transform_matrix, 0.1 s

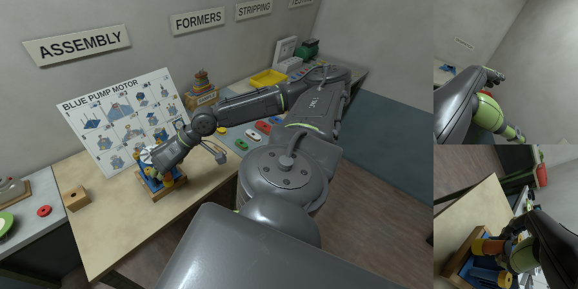R 354 -331 948, 45 -13 -88, 30 95 2, 20, tips 15 28 124, 24 64 125, 7 63 125, -10 43 56, -22 42 51. L 432 335 1412, 95 -26 -16, -30 -91 -29, 96, tips 15 12 123, 21 -106 124, 4 -106 125, -13 -107 122, -28 -104 102. Base. Head -65 45. Camera 55 -74 1431, 30 -64 -71, -91 -43 0
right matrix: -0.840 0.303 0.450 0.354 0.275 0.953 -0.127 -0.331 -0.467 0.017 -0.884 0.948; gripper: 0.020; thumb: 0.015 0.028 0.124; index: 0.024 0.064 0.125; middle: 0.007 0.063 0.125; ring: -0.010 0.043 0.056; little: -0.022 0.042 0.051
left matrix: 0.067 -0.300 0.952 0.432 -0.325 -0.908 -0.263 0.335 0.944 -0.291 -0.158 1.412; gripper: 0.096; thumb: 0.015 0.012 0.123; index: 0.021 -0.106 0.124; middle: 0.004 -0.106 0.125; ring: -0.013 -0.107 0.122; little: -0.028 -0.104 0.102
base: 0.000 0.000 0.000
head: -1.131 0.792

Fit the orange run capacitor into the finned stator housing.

right matrix: -0.840 0.303 0.449 0.354 0.275 0.953 -0.128 -0.331 -0.467 0.016 -0.884 0.948; gripper: 0.006; thumb: 0.018 0.055 0.114; index: 0.022 0.048 0.120; middle: 0.006 0.050 0.119; ring: -0.010 0.044 0.055; little: -0.021 0.041 0.052
